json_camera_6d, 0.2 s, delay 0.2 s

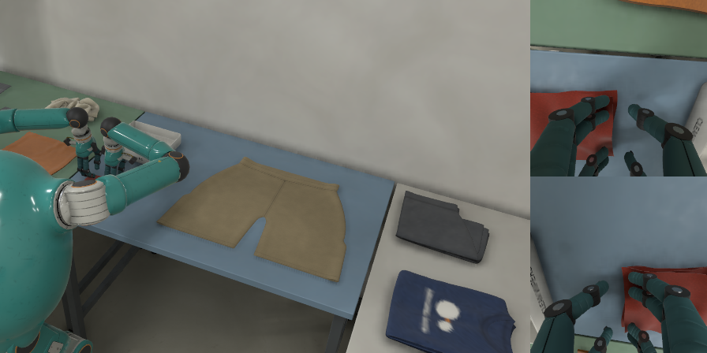R -529 1 2024, -11 69 72, -31 66 -68, 27, tips 0 -22 145, 12 21 146, -12 21 146. L -622 -24 2045, 2 74 68, 34 -64 69, 25, tips 0 22 145, 12 -21 147, -12 -20 146. Base. Camera 2093, 9 -80 -60
{"right": {"position": [-0.529, 0.001, 2.024], "rotation": [0.945, 0.295, -0.142, -0.309, 0.662, -0.683], "gripper": 0.027, "thumb": [0.000, -0.022, 0.145], "index": [0.012, 0.021, 0.146], "middle": [-0.012, 0.021, 0.146]}, "left": {"position": [-0.622, -0.024, 2.045], "rotation": [-0.939, -0.217, 0.266, 0.343, -0.642, 0.686], "gripper": 0.025, "thumb": [0.000, 0.022, 0.145], "index": [0.012, -0.021, 0.147], "middle": [-0.012, -0.020, 0.146]}, "base": [0.000, 0.000, 0.000]}

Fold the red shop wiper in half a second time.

{"right": {"position": [-0.529, 0.005, 2.028], "rotation": [0.945, 0.295, -0.142, -0.309, 0.662, -0.683], "gripper": 0.027, "thumb": [0.000, -0.023, 0.145], "index": [0.012, 0.022, 0.146], "middle": [-0.012, 0.022, 0.146]}, "left": {"position": [-0.621, -0.020, 2.049], "rotation": [-0.939, -0.217, 0.266, 0.343, -0.642, 0.686], "gripper": 0.025, "thumb": [0.000, 0.022, 0.146], "index": [0.012, -0.021, 0.147], "middle": [-0.012, -0.020, 0.147]}, "base": [0.000, 0.000, 0.000]}
